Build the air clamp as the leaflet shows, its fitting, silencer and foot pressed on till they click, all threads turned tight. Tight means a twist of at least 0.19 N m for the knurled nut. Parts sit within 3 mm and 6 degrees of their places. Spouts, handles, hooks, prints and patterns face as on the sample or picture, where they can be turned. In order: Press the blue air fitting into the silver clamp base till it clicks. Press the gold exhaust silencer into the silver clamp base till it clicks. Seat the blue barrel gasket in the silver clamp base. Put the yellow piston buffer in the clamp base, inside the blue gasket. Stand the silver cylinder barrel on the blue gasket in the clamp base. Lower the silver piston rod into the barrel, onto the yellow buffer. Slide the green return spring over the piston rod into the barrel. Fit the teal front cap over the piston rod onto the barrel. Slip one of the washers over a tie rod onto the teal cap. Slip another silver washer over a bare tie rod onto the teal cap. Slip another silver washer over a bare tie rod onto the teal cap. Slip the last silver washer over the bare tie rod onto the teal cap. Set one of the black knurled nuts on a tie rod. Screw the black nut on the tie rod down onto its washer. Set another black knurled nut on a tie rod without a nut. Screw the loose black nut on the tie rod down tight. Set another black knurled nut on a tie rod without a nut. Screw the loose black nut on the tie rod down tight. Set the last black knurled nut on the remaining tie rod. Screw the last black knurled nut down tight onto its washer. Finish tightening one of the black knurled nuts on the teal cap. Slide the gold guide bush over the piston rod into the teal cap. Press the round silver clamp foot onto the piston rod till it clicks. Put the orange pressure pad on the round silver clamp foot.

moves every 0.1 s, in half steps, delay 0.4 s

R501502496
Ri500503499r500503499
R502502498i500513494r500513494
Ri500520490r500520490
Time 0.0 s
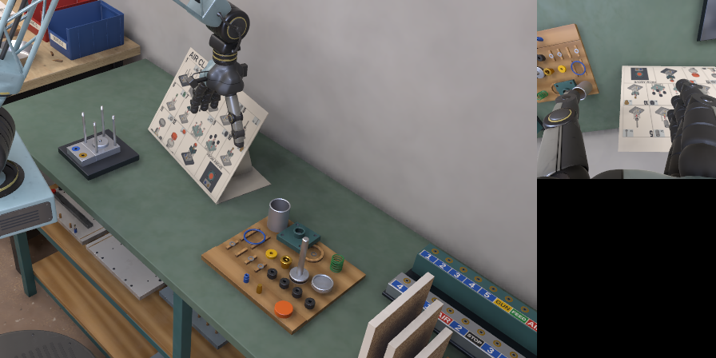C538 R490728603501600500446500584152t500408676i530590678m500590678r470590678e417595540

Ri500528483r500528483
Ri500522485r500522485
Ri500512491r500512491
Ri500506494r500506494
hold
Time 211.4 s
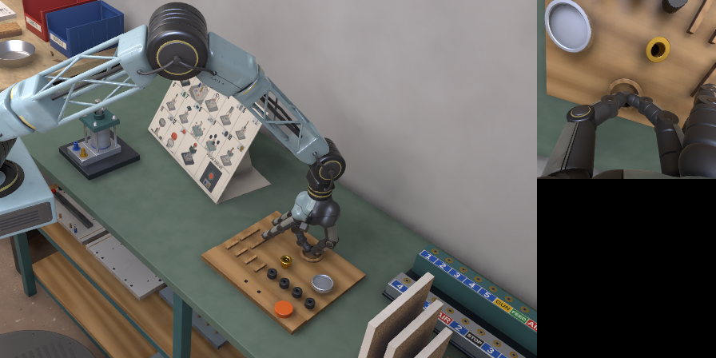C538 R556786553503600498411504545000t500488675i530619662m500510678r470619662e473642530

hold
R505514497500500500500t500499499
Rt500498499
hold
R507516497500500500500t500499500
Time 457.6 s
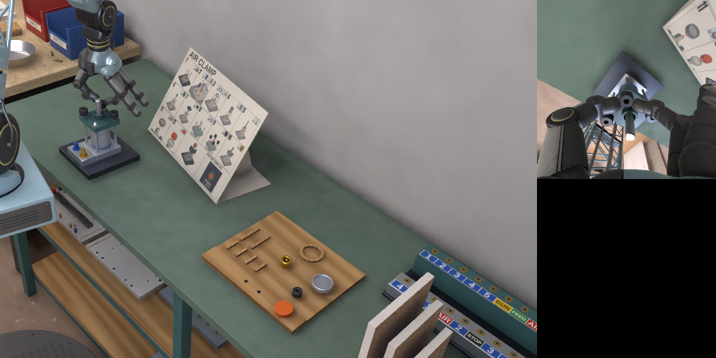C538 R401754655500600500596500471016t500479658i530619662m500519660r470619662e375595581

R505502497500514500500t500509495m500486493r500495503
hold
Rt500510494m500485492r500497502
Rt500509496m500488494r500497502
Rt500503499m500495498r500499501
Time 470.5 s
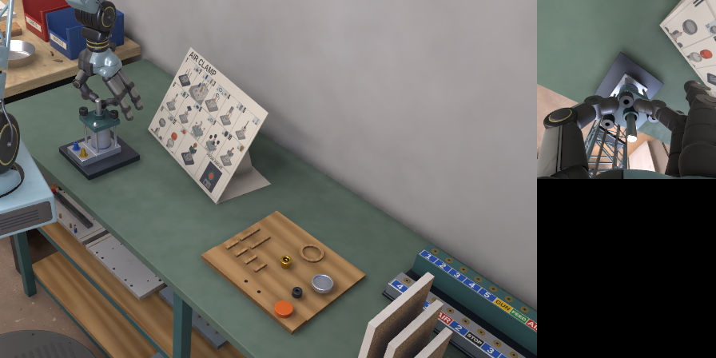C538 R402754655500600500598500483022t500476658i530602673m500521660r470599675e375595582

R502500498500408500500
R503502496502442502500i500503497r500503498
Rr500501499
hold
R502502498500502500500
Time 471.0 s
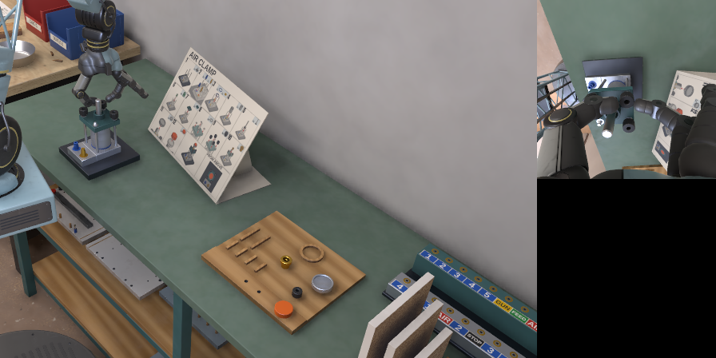C538 R401754655501600500575500566022t500476658i530622659m500522660r470623659e383595579

Ri500501500r500503498
Rm500499500
Rt500504500m500496500r500502498
R503500496500504500500t500505500m500495500
R502500498500522500500m500500499
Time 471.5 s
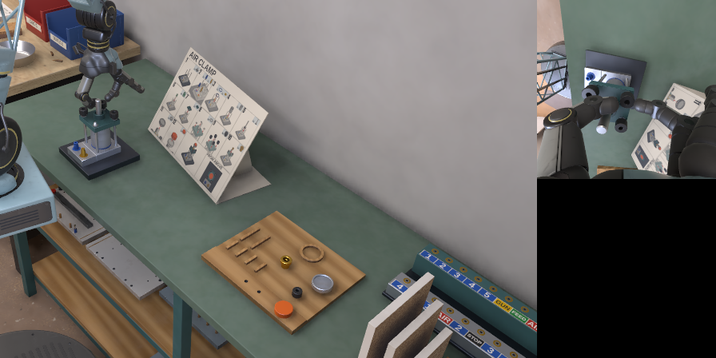C538 R402754655500600500563500578022t500476658i530624657m500522660r470622659e385595578

R500502498500548500500t500499500m500498499
R500502498500572500500t500501498i500499501m500494497r500497502
R503502496500588500500i500497503r500494505
R503502496500598500500r500494505
R503502496500602500500t500502499i500497503m500494498r500495504
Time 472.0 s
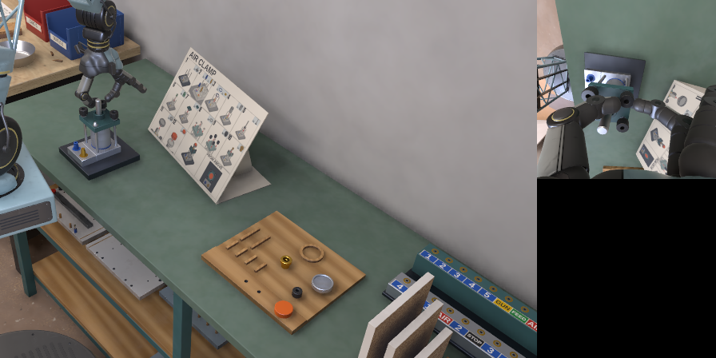C538 R402754655500600500570500571018t500479658i530625657m500521660r470625657e384595578

R503502496500602500500t500503499i500497502r500496504
R503502496500600500500i500497502m500493497r500496503
R503502496500600500500t500505498i500498501m500492496r500496503
R503502496500600500500i500501499m500491496r500500499
R503502496500602500500t500506498r500504497
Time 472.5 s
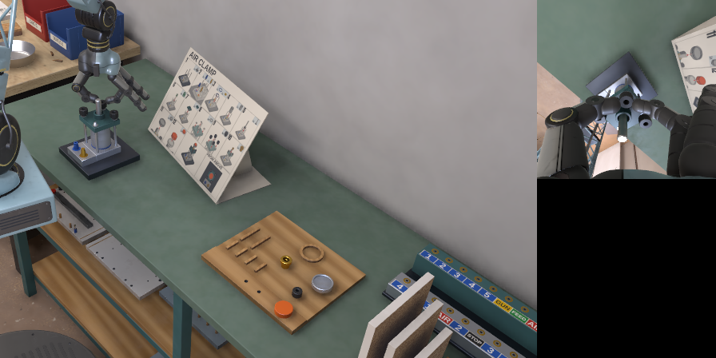C538 R402754656500600500600500497017t500479657i530621660m500519660r470618662e378595580

R503502496500584500500t500507497i500503497m500490495
R502502498500546500500
Rt500508496i500503498m500488494r500502498
hold
Rt500509496i500503497m500487493
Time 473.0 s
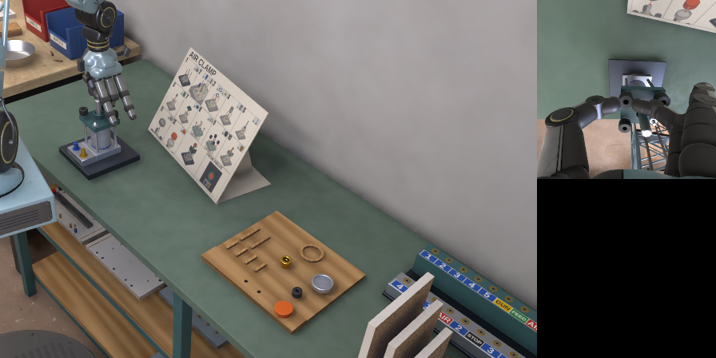C538 R402754655500600500561500421016t500478658i530613667m500518660r470613667e371596583

Rt500507496i500501499m500489494r500503498
R503504496500498500500t500503499i500499501m500495498r500503498
R505504497500492500500t500499500m500501500r500502498
R505504497500470500500
R503504496500444502500t500499500
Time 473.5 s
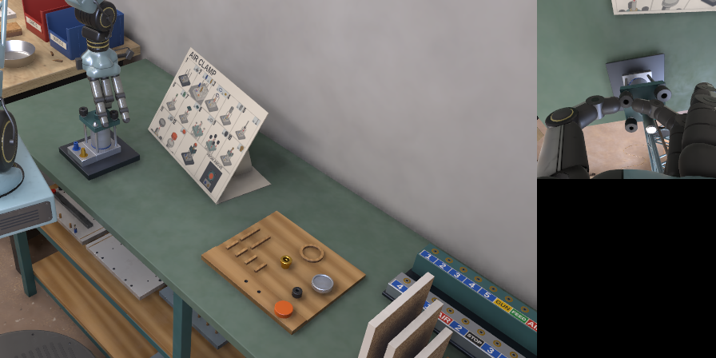C538 R401754656500600500551500414016t500479658i530613667m500518660r470611668e369596583

R502502498500422502500t500498500m500502500
R502502498500408500500t500498500m500502500r500501500
R502502498500400500500m500502500r500501500
R502502498500398500500i500506495r500505496
R504500499500400502500t500501500i500508494r500508494
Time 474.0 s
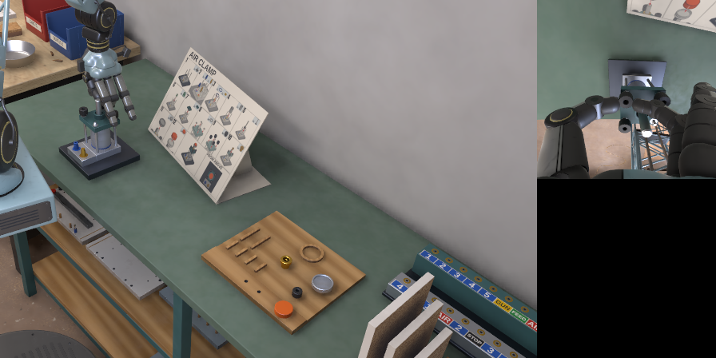C538 R401754655500600500572500431018t500477658i530613667m500519660r470613667e371596583

R503500496500400502500i500508493r500506495
R503502496502400500500i500506494r500505496
R502502498502398500500i500505496r500505496
R502502498500400502500i500503497r500505496
R504500499500428502500i500503497r500505496
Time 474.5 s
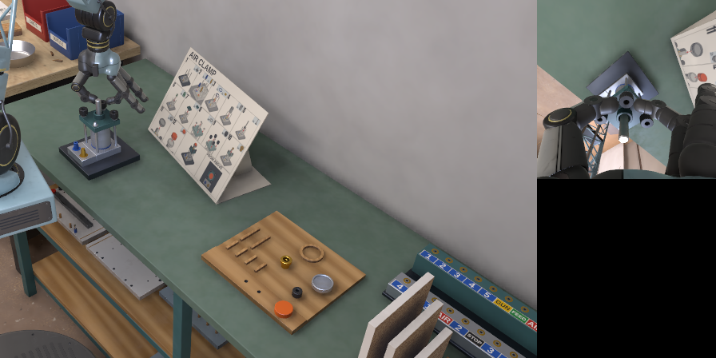C538 R402754655500600500599500511021t500476658i530619662m500521660r470617664e378595581

R502502498500466500500i500505496e495514532
Ri500503497r500502498
Rr500502498
Ri500505496
R505500497500502502500t500502500i500507494
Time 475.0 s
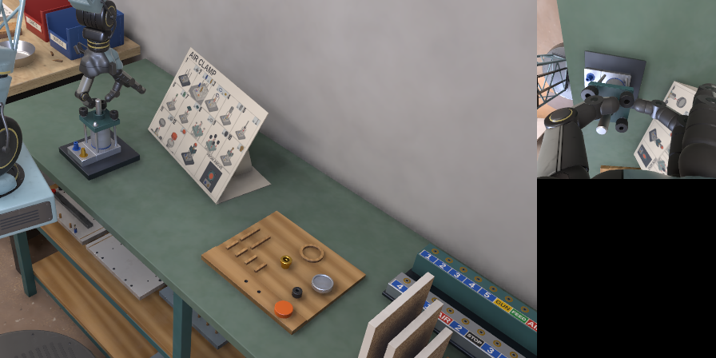C538 R402754656500600500563500577021t500477658i530618663m500521660r470623658e385595578

R503500496500504502500t500505500
R503502496500512500500
R502502498500536500500t500501499i500501499m500495498r500501499
R502502498500562500500t500505497i500497503m500487494r500499501
R502502498500584500500t500510493i500493506m500479489r500495504
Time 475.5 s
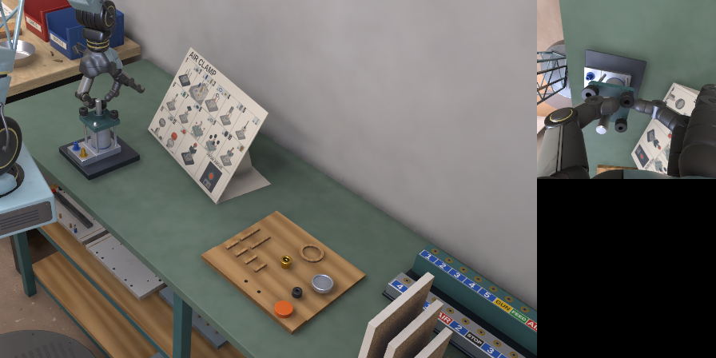C538 R402754655500600500563500578020t500478658i530622660m500521660r470622659e385595579

R502502498500596500500t500513492i500492507m500478487r500492506
R503502496500600500500t500514492i500490508m500477487r500491507
R503502496500602500500i500492506r500492506
R505502497500602500500i500493505r500492505
R505502497500600500500r500494504
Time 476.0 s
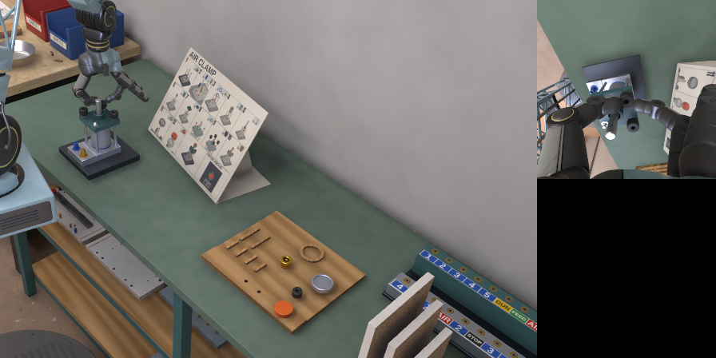C538 R402754655500600500592500540017t500479658i530619662m500520660r470619662e382595580

R505502497500600500500r500495503
R505502497500600500500i500498501r500494503
R505504497498594498500
R505502497498562498500i500497502m500478487r500495502
Ri500496502r500495502
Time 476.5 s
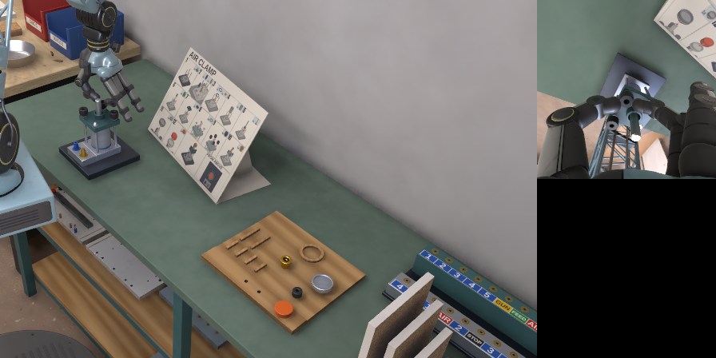C538 R401754655500600500588500453016t500479658i530609670m500519660r470607670e375595582

Rr500494503
hold
Rt500514492i500497502m500479488
R505504497t500507496i500499501m500489494r500499500
R505504497500496500500t500499500i500501500m500499500r500502499
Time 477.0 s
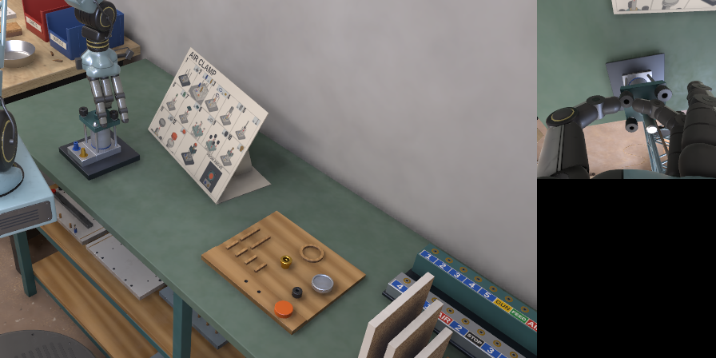C538 R401754656500600500551500414016t500479658i530604672m500519660r470599674e369596584

R505504497500480500500m500501500
R505504497500454500500t500499500i500501499
R505504497500428502500t500499500m500502500
R503502496500410502500t500499500m500502500
R502502498500402500500t500498500m500502500
